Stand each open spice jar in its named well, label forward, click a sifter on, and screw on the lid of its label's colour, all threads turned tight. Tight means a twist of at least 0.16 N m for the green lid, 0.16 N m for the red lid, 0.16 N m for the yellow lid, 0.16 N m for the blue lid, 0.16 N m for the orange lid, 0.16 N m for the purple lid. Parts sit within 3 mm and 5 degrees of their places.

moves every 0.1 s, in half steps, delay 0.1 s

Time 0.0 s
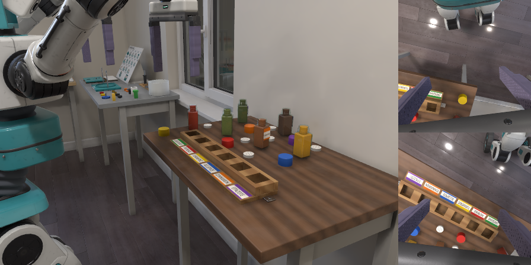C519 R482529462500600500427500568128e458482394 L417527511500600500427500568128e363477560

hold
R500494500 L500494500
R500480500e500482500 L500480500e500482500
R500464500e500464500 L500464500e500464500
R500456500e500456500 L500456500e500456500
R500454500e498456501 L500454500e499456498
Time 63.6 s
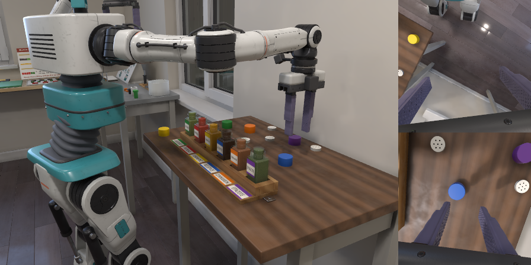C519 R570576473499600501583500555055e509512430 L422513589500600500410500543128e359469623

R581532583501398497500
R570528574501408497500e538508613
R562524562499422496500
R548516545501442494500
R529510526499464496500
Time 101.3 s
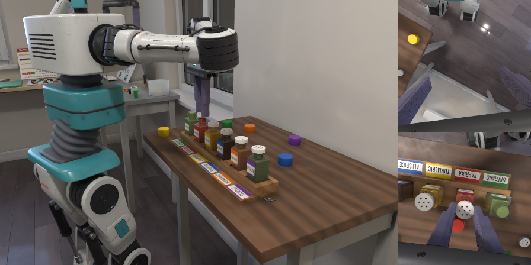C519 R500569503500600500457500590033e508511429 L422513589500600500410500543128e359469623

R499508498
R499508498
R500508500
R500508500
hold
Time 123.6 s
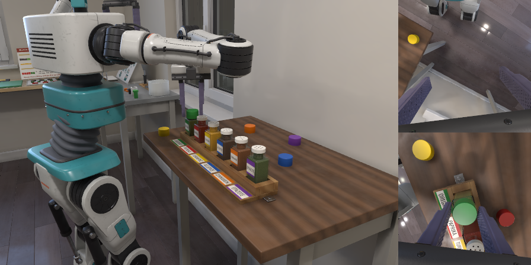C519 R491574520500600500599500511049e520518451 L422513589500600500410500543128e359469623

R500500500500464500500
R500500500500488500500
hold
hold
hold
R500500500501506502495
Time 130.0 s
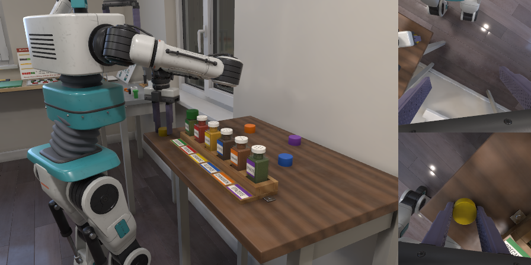C519 R462598544500600501588500453042e519533494 L422513589500600500410500543128e359469623

R503480498498496501500
R513450491500482500500
R526422481500464500500
R544404464500436500500
R558398450499412498500
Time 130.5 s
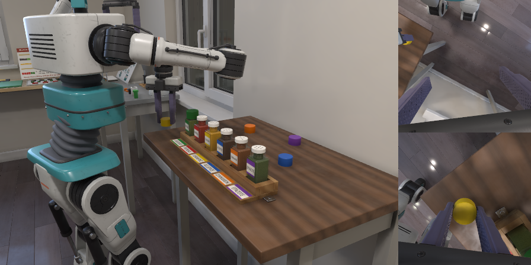C519 R467584541500600500596500473042e521526491 L422513589500600500410500543128e359469623

R563400442499400498500
R562408438497396499500
R561432436497398499500e495464401
R557458437497400499500
R554478436497402499500
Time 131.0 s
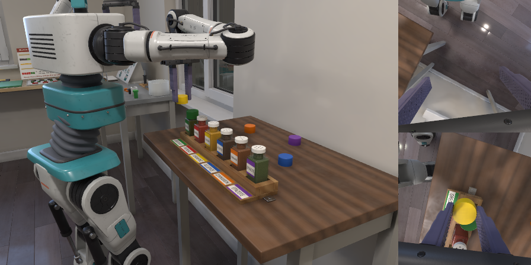C519 R485560522500600501572499570042e522511459 L422513589500600500410500543128e359469623

R551494436498404501500
R547500436500406500500
R544500435499406498500
R542502437499408498500
R539506436499408498500
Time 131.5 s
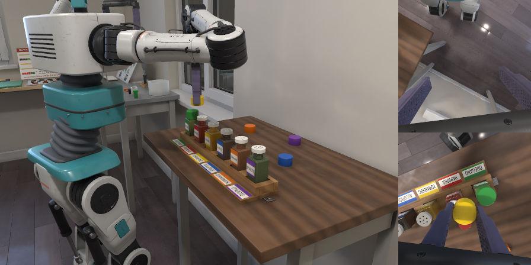C519 R497559506500600501498499600042e514511437 L422513589500600500410500543128e359469623

R537510433499408498500
R536520431499408498500
R534532432499410498500e429488432
R527532446499428498500e444496451
R515522469500456500500
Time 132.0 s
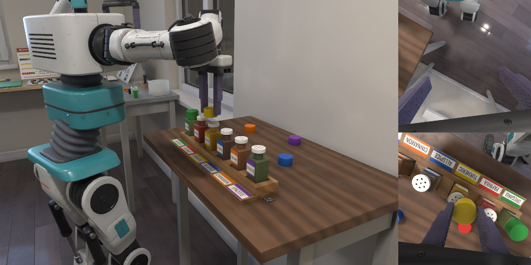C519 R507565488500600500424500565042e496507416 L422513589500600500410500543128e359469623

R506510487500480500500
R502504496
hold
R500500500
hold
hold
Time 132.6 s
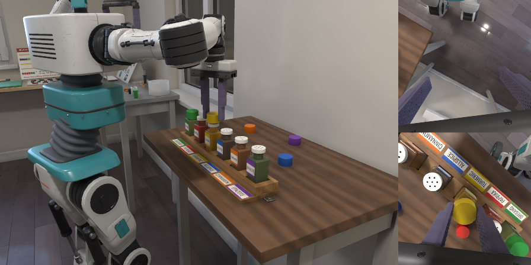C519 R508567485500600500416500554042e491506412 L422513589500600500410500543128e359469623

R500502500
R500506500
R499508498
R499510498
R500510500
R500506500
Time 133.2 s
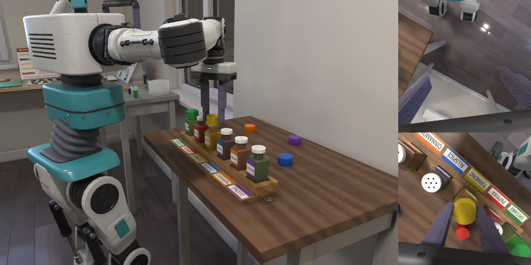C519 R508569485500600500416500554042e490506412 L422513589500600500410500543128e359469623

hold
hold
R500508500
R500514500
R500516500
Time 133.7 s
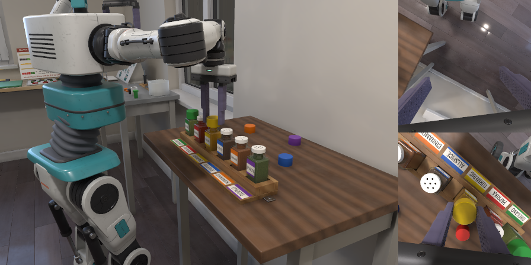C519 R508571485500600500416500554042e490506412 L422513589500600500410500543128e359469623

R500514500500504500500
R500510500500530500500
R498506501500560500500
R498504501500584500500
R500504500503602501500
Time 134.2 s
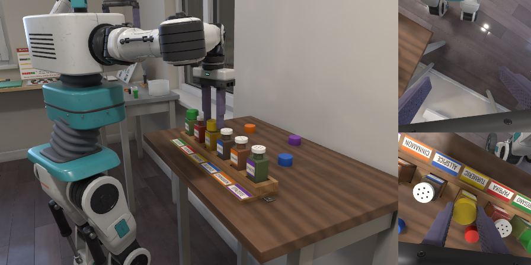C519 R508573485500600500437500578042e490506412 L422513589500600500410500543128e359469623

R500504500503612501500e495504496
R500504500500612500500
R500504500500612500500
R500504500502612499500
R500504500502612499500
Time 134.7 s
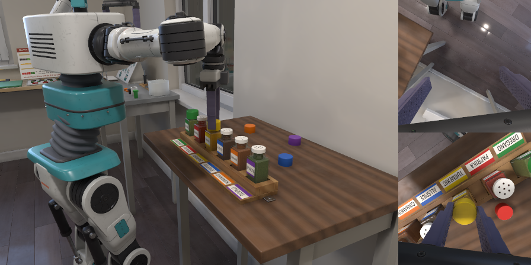C519 R508573485500600500536500593042e490505412 L422513589500600500410500543128e359469623

R500504500500612500500
R500504500500614500500e501502502
R500504500500614500500
R500504500500612500500
R500504500500612500500
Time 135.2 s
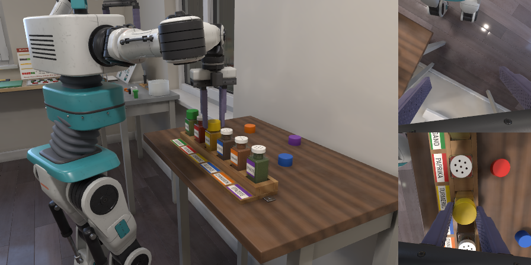C519 R508573485500600500599500514042e490505412 L422513589500600500410500543128e359470623

R500504500500612500500e502506499
R500504500500612500500
R500504500500612500500
R500504500500612500500
R500504500498612501500
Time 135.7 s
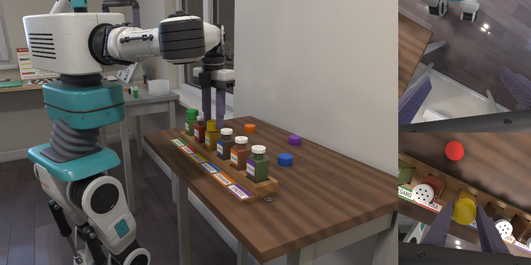C519 R508573485500600500560500420042e490505412 L422513589500600500410500543128e359469623

R500504500498612501500
R500504500498612501500e503502501
R500504500500612500500
R500504500500612500500
R500504500498612501500
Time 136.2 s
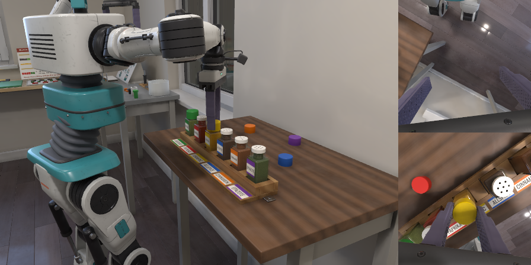C519 R508574485500600500459500409042e490504412 L422513589500600500410500543128e359469623

R500504500501612502500e499504498
R500504500501610502500
R500504500501594502500
R500504500500572500510
R500504500500542500507
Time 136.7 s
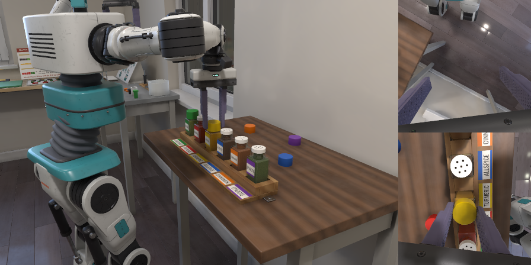C519 R508574485500600500401500483042e490504412 L422513589500600500410500543128e359469623

R500504500501514502500
hold
R500500500500494500500
R500498500500470500500
R500500500500440500500
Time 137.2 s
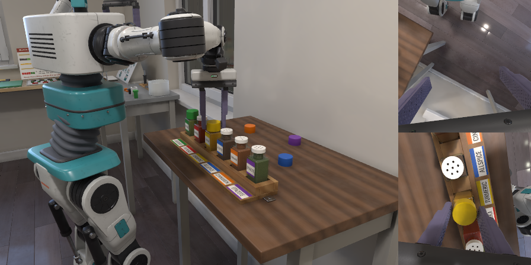C519 R508574485500600500400500490049e490504412 L422513589500600500410500543128e359469623

R500500500500412500500
R500500500500394500500e501504502
R500500500500386500500
R500500500500384500500
R500500500500386500500
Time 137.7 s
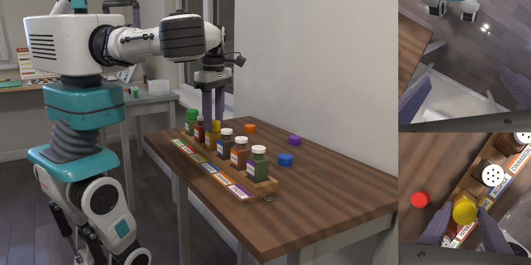C519 R508574485500600500458499409049e490504412 L422513589500600500410500543128e359469623

R500500500500386500500e502508499
R500500500500384500500
R500500500500384500500
R500500500500386500500
R500500500500390500500
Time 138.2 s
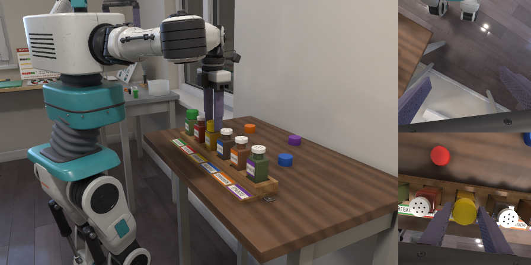C519 R508574485500600499553499415049e491505412 L422513589500600500410500543128e359469623

R500500500500404500500
R502500499500424500489e499508498
R502500499500458500500
R501500502500486500500
hold
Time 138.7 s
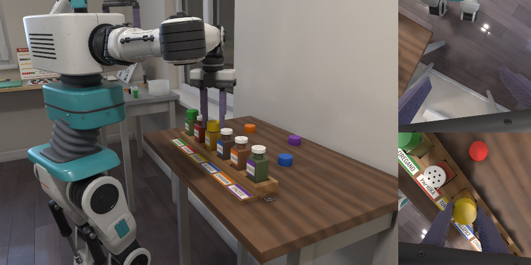C519 R508574485500600499594499467042e490505412 L422513589500600500410500543128e359469623

R500500500500506500500
R500500500500528500495
R500500500500556500500
R500500500500580500500
R500500500502596499500
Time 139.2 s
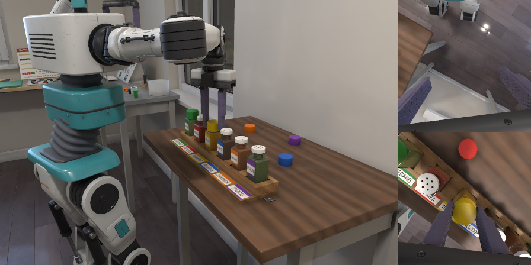C519 R508574485500600499581499441042e491505412 L422513589500600500410500543128e359469623

R500500500502602499500
R501500502500604500500
R501500502500604500500e503506501
R500500500500604500500
R500500500502604499500
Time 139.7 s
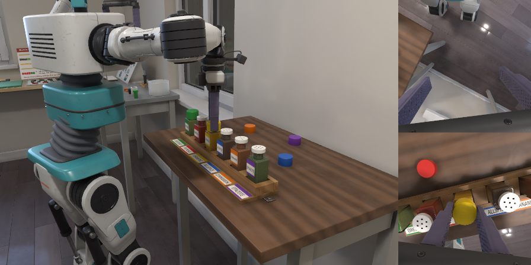C519 R508574485499600499496499400042e491505412 L422513589500600500410500543128e359469623

R500500500500604500500
R500500500500604500500
R500500500499600498500
R502500499499588498500e500504500
R502500499500570500500
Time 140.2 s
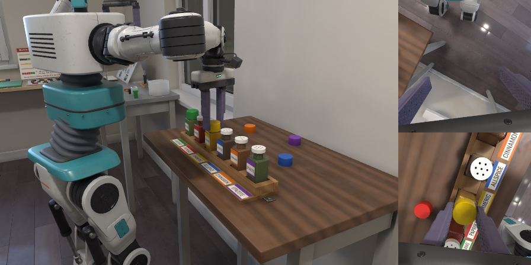C519 R508574485500600500412500452042e490504412 L422513589500600500410500543128e359469623

R502500499500546500500
R500500500500528500500
R500500500500514500500
hold
hold
